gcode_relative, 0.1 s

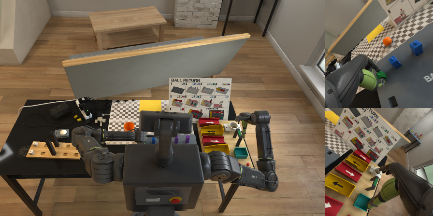R 403 -473 222, -2 0 -100, 100 1 -2, 96, tips 15 -12 123, 21 106 124, 4 106 125, -13 107 122, -28 104 102. L 444 80 41, 2 2 -100, -100 0 -2, 7, tips 16 -30 124, 16 -60 126, 6 -45 62, -10 -43 56, -22 -42 51. Base. Camera -448 56 1247, 70 -6 -71, -4 -100 5

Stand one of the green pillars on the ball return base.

T2 G91 G1 X0.0 Y0.0 Z0.0 A0.2 B0.0 C0.1 S8.2
T2 M100 (thumb) -0.5 3.7 0.5
T2 M100 (index) -0.2 -3.6 0.5
